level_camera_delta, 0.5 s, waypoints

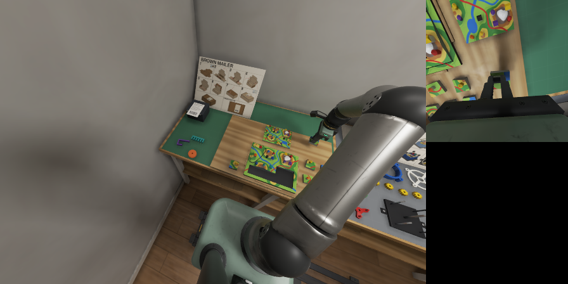R 551 639 432, 0 100 0, 53 -1 85, 15. Base. Camera 724, 0 84 55, 100 0 0

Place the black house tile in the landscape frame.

R435491445500618500485 B500500500
